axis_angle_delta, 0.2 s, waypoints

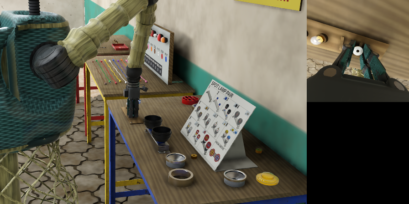R 570 173 34, 0 1 -100, -23 -97 -1, 25. Base. Camera -313 -1633 751, 46 83 -31, 88 -48 3

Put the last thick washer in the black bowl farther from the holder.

position: -0.1 -0.4 1.5; rotation: -0.25 -0.93 0.28 0.1; gripper: 2.2
base: 0.0 0.0 0.0
